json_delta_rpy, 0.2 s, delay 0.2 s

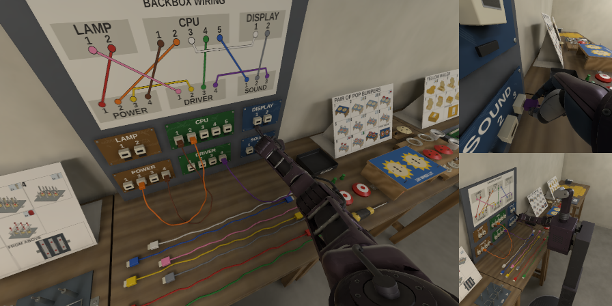R 635 -449 974, 63 -7 -77, -11 -99 0, 5, tips 8 28 103, 13 54 106, 6 38 52, -9 36 46, -18 35 42. Base. Head -23 43. Camera 124 -35 1527, 67 -28 -68, -39 -92 0

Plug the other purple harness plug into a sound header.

{"arm": {"position": {"x": 0.7, "y": -1.0, "z": -0.6}, "rotation": {"roll": 0.0, "pitch": -0.3, "yaw": 0.1}, "grip": 0.00}}
